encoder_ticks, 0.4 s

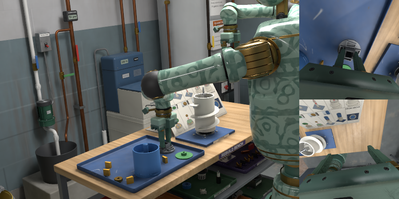R joints 137 63 -119 111 -107 111 -173, 426 -331 318, 0 0 -100, 0 -100 0, 110. L joints 84 29 -103 88 102 -83 -99, 492 139 37, 1 0 -100, -11 -99 0, 26. Torso joints 337. Base. Camera -400 1300 613, 62 -75 -25, -78 -62 -8
3609,2765,691,3309,827,3310,84,110,3005,2375,873,3055,3209,1099,918,26,337,0,0,2048

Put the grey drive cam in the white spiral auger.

3609,2766,691,3309,827,3310,83,110,3062,2390,882,3105,3269,1047,956,0,337,0,0,2048
